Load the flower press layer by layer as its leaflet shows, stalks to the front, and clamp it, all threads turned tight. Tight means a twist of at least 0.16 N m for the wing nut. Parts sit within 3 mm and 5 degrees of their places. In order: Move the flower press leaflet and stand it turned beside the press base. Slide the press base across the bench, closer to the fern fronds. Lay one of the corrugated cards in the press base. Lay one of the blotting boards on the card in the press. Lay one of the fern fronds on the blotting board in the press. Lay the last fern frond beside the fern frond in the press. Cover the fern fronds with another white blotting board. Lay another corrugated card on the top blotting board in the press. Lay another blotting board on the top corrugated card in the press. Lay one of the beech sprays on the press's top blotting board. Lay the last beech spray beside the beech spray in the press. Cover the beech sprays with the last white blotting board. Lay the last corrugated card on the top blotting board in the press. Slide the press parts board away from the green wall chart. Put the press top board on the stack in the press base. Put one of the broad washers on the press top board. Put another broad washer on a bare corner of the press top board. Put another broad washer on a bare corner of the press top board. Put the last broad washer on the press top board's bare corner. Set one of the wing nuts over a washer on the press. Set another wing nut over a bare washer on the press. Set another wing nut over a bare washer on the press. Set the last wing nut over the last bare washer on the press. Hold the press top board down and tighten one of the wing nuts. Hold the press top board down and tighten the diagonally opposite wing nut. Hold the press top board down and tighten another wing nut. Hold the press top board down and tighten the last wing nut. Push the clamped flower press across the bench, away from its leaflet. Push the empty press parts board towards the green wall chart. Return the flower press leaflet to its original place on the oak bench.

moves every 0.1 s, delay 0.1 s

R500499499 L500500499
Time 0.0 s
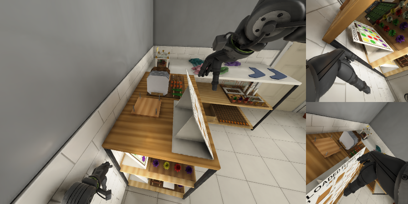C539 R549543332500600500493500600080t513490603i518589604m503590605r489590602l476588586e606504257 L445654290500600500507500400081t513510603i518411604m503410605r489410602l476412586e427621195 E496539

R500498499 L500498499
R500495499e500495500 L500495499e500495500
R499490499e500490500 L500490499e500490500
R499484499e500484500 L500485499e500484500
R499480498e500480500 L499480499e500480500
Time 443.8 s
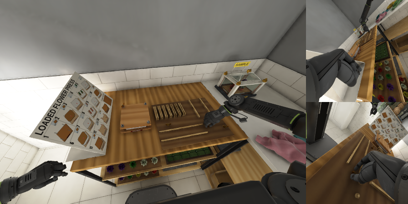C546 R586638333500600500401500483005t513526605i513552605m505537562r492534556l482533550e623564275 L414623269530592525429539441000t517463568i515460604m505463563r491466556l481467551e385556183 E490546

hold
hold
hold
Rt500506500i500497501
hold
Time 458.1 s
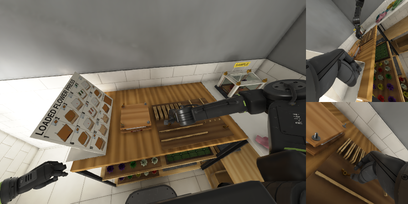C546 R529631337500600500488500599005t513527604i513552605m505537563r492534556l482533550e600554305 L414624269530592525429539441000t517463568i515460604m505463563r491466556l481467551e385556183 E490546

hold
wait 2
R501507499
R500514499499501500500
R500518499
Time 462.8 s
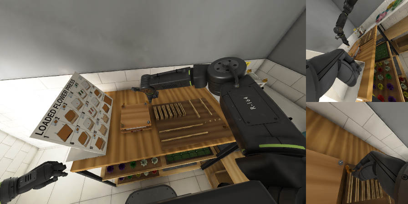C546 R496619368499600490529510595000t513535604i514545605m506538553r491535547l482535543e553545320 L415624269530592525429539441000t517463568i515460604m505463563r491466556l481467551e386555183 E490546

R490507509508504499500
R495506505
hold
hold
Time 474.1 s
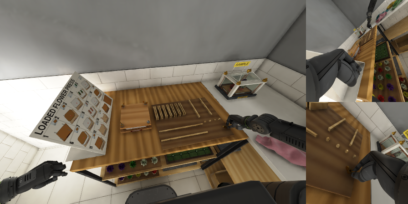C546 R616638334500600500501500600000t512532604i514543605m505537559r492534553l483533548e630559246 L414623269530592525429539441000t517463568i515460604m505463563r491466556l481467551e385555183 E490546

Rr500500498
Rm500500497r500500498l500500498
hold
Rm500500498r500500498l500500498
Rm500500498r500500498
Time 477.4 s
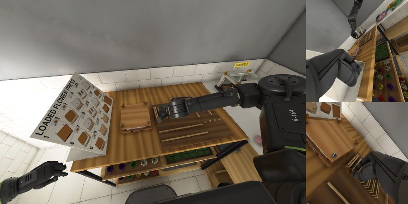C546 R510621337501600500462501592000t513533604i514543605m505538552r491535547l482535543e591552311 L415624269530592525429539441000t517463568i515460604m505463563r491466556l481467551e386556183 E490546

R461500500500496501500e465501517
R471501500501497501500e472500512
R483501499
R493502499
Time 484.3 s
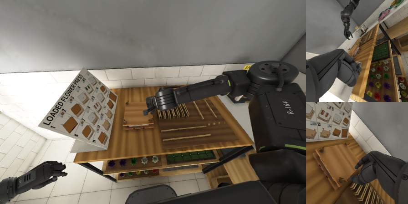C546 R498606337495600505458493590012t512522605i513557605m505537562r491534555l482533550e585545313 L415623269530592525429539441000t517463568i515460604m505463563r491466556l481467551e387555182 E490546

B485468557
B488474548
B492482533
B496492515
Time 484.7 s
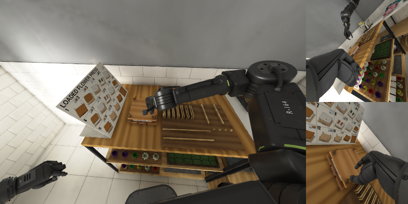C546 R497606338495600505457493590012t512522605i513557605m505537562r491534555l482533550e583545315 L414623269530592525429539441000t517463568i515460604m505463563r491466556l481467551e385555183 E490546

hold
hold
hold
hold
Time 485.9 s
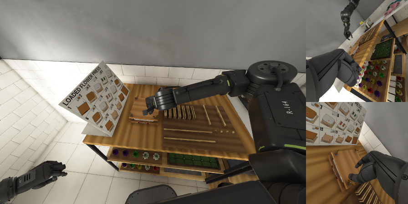C546 R498606337495600505457493590012t533530604i513572606m505538577r492533562l482532552e584545314 L415623269530592525429539441000t517463568i515460604m505463563r491466556l481467551e386555183 E490546

Rt522550464i506547477m498587514r494576532l487547534
Rt498544465i507525483m500570491r494579504l481568512
Rt491526479i506510491m502534483r498549486l487556491
Rt493510492i503499502m501509492r500517488l496523490
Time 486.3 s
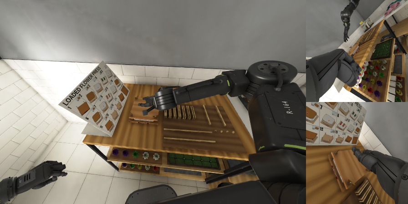C546 R498606337495600505457493590024t553583564i520617585m503623592r485613590l465594580e584545314 L415623269530592525429539441000t517463568i515460604m505463563r491466556l481467551e386555183 E490546

Rt497498502i497484514m500490507r501501498l500504497
Rt495484510i492457523m499450515r502468513l501489508
Rt486472511i493434518m501419492r504429501l508454508
Rt477463504i497442507m502428464r505425472l515437485
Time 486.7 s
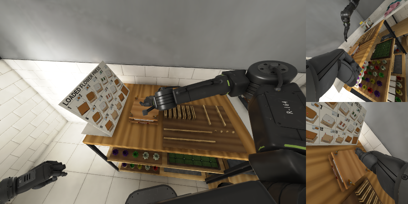C546 R498606337495600505457493590000t544572573i514579607m504575604r487582600l468583585e584545314 L415623269530592525429539441000t517463568i515460604m505463563r491466556l481467551e386555183 E490546

Rt474466496m500462459r505453457l513449469
Rt482477495m500490478r502485467l510479466
Rt491489497m501499493
Rt496496497i500498500m501499497r500499495l501500494
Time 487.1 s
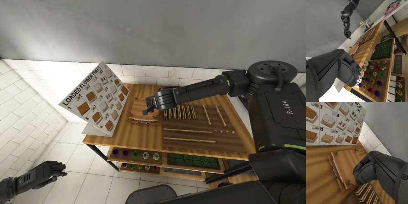C546 R498606337495600505457493590000t520539569i514544605m505537565r491534558l481532552e584545314 L415623269530592525429539441000t517463568i515460604m505463563r491466556l481467551e386555183 E490546

R501496499i500496499l500501498
R501489499
R501477499i500498499
R501463499
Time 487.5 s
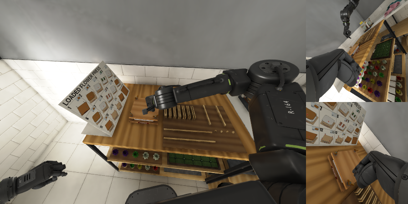C546 R498603337495600505458493590000t518538567i514540605m505536563r491534555l481533550e584543313 L415623269530592525429539441000t517463568i515460604m505463563r491466556l481467551e386555182 E490546

R501449499e504472492
R501439499e504466489
R501435499e503466488
R501438499e502469488
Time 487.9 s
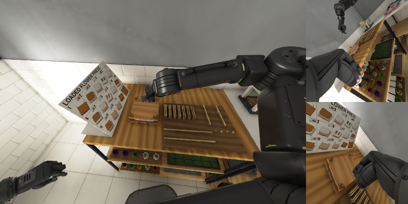C546 R498583337495600505458493590000t518538567i514540604m505536563r491534555l481533550e586532310 L415623269530592525429539441000t517463568i515460604m505463563r491466556l481467551e386555183 E490546

R501447499e502473489
R501461499e499476490
R501474499e499480491
hold
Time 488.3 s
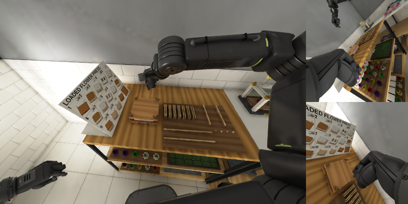C546 R498567337495600505457493590000t518538567i514541604m505536563r491534555l481533550e586523306 L415623269530592525429539441000t517463568i515460604m505463563r491466556l481467551e386555183 E490546

hold
hold
hold
L501493499
L501486499
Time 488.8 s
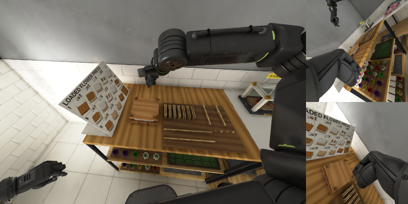C546 R498566337495600505457493590000t518538567i514541604m505536563r491534555l481533550e586522306 L415622269530592525429539441000t517463568i515460604m505463563r491466556l481467551e386555182 E490546

L501474499
L501463499
R502499499 L501457499
L502456499
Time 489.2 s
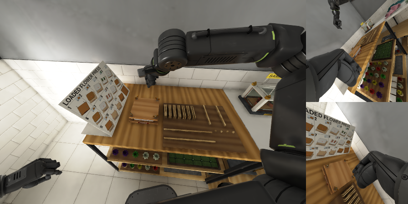C546 R498566337495600505457493590000t518538567i514541604m505536563r491534555l481533550e586522306 L414611269530592525429539441000t517463568i515460604m505463563r491466556l481467551e389552178 E490546

L502464500
L502474499
L501486499
hold
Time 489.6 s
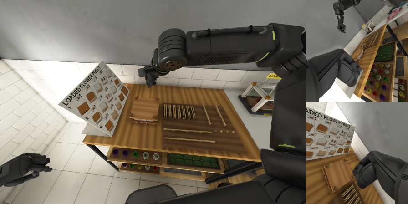C546 R498566337495600505457493590000t518538567i514541604m505536563r491534555l481533550e586522306 L415600269530592525429539441000t517463568i515460604m505463563r491466556l481467551e391550176 E490546

hold
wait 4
L502499499
hold
hold
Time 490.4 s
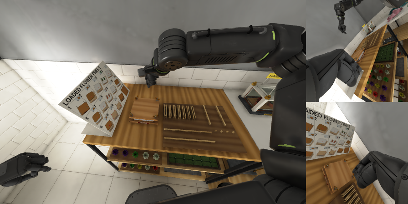C546 R498566337495600505457493590000t518538567i514541604m505536563r491534555l481533550e586522306 L415600269530592525429539441000t517463568i515460604m505463563r491466556l481467551e391550176 E490546

hold
L501493499
L501486500
L501474499
L502464499
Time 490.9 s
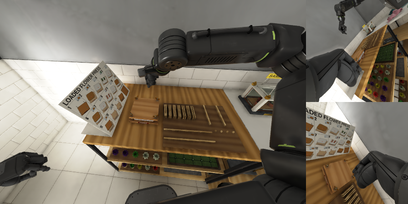C546 R498566337495600505457493590000t518538567i514541604m505536563r491534555l481533550e586522306 L415597269530592525429539441000t517463568i515460604m505463563r491466556l481467551e392549175 E490546

L502457499
L502456499
L501464499
L501474499
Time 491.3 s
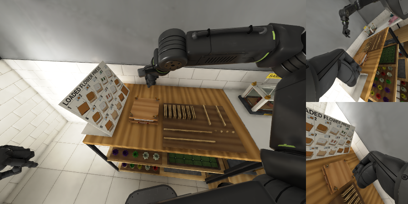C546 R498566337495600505457493590000t518538567i514541604m505536563r491534555l481533550e586522306 L415583269529592525429539441000t517463568i515460604m505463563r491466556l481467551e393548173 E490546

L501486500
hold
L501498499
hold
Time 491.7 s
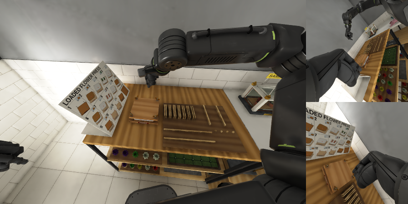C546 R498566337495600505457493590000t518538567i514541604m505536563r491534555l481533550e586522306 L415578269530592525429539441000t517463568i515460604m505463563r491466556l481467551e393548174 E490546

hold
R502505499501496501500 L507502507501502501500
R503512500501491502500 L514505517501505502500
R506524501502483503500 L526510533502509505500
R508534502502475504500 L535514547503513507500
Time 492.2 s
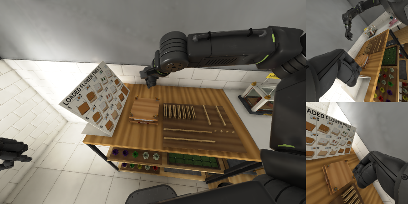C546 R498569338493600505451492587000t518538567i514541604m505536563r491534555l481533550e589526306 L417579273529592525426538444000t517463568i515460604m505463563r491466556l481467551e388548181 E490546

R510542502503470506500e529537495 L543517557504516508500
R511545502503467507500e530537492 L547519562504517508500
R511547502503466507500e523535493 L549519564505518509500
R511547501504465507500 L550519564505517509500
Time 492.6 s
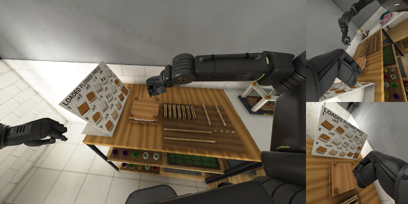C546 R500584338485599504424486563000t518538567i514541604m505536563r491534555l481533550e599539304 L432586293525594522413532461000t517463568i515460604m505463563r491466556l481467551e374552212 E490546

R510547502504465507500 L550521564504513508500
R510547503504466507500 L549523564502506506500
R510547504504466507500 L548528562500494504500
R510547503504466507500 L547531561498483501500
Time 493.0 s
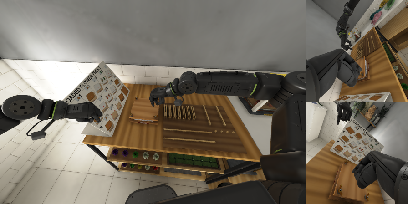C546 R503601339477597500406478525000t518538567i514541604m505536563r491534555l481533550e602553303 L449594316520596521406525475000t517463568i515460604m505463563r491466556l481467551e376562247 E490546

R509545502504466507500 L545534559497474499500
R508541501504469507500 L545535559496470498500
R505532501503475506500 L544536559496468497500
R504522500502483504500 L544536559496468497500
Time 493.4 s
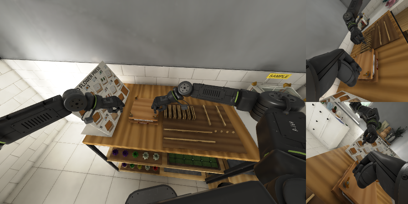C546 R506617340470595493406470485000t518538567i514541604m505536563r491534555l481533550e598569304 L464607338514597519418522447000t517463568i515460604m505463563r491466556l481467551e388568269 E490546

R502512500501490502500 L542535557496469497500e553527549
L539532553496471498500e556526543
L531526541497476498500e548522531
L522518529499483499500
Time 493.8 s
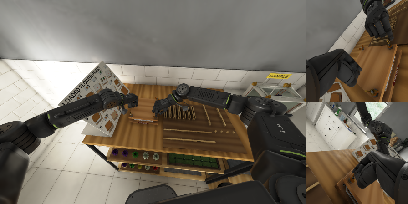C546 R507621340469594490409467474000t518538567i514541604m505536563r491534555l481533550e595572305 L479619358511598517443520420000t517463568i515460604m505463563r491466556l481467551e406577284 E490546

L511510515500490499500
L503504506501495500500
hold
hold
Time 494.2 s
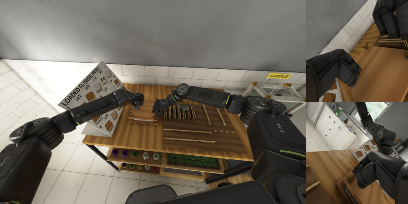C546 R507621340469594491409467474000t518538567i514541604m505536563r491534555l481533550e595572305 L483623364509598517453519414000t517463568i515460604m505463563r491466556l481467551e411579287 E490546

L500499499
hold
hold
R499499498 L499499499
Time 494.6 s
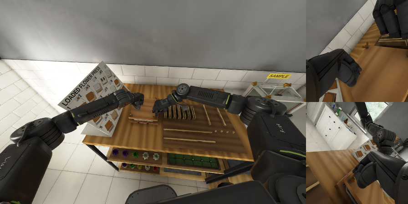C546 R507621340469594491409467474000t518538567i514541604m505536563r491534555l481533550e595572305 L483623364509598518454520414000t517463568i515460604m505463563r491466556l481467551e411580287 E490546

R498499498 L498499499
hold
hold
hold
R499503499 L498507499
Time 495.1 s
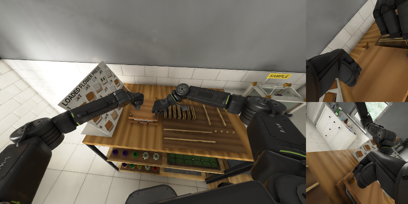C546 R507621340469594491409467474000t518538567i514541604m505536563r491534555l481533550e595572305 L483623364509598518453520414000t517463568i515460604m505463563r491466556l481467551e411579287 E490546

R499507499501500500500e497501502 L497515499
R499510499 L497519499
R499510499 L498516499
R500510499 L499513499
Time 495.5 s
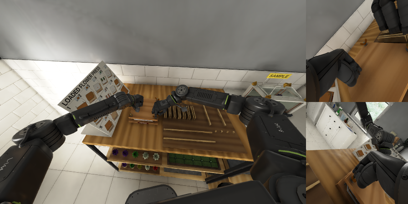C546 R506624340469595491409467473000t518538567i514541604m505536563r491534555l481533550e595572305 L482629364509598518454520414000t517463568i515460604m505463563r491466556l481467551e411582286 E490546

R499509499 L500511499
R493506500 L499513498i500501500
R487503502 L499516499
R486501506 L499516499i499500500
